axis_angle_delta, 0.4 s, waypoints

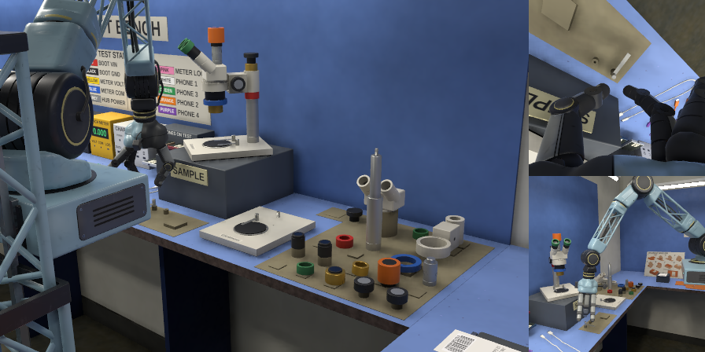R 653 381 93, 10 9 -99, -45 89 4, 22, tips 0 -24 175, 30 125 157, 0 21 178, -30 124 157. Base. Camera -526 -855 599, 78 56 -29, 58 -82 -2

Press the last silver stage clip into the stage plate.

position: 0.1 -0.2 -1.2; rotation: -0.53 0.71 0.46 0.2; gripper: 2.2; thumb: 0.0 0.0 0.0; index: 0.0 -0.1 0.0; middle: 0.0 0.0 0.0; ring: 0.0 0.0 0.0
base: 0.0 0.0 0.0
